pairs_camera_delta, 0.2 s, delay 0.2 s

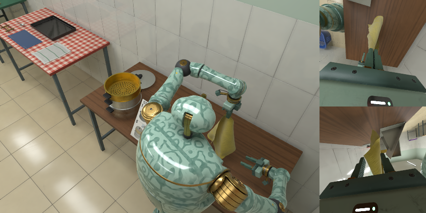R 506 322 1465, -65 -24 72, -72 51 -48, 44. L 380 50 1365, 1 70 71, 68 -52 51, 2. Base. Camera 1462, -1 -69 -72

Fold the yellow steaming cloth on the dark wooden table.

R: position x=+0 y=+0 z=+0 | L: position x=+0 y=+1 z=+1 grip=+2 | base forward=+0 left=+0 turn_left=+0.0
